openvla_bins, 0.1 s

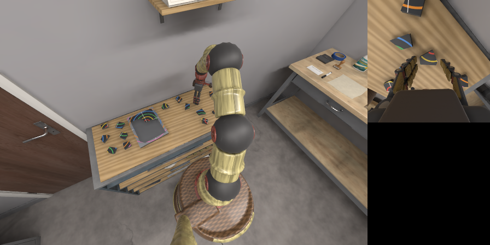R 109 -190 1056, 0 51 86, 33 -81 49, 69. Base. Camera 870, 0 -51 -86

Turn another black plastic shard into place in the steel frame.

128 130 131 128 128 128 134 128 128 128
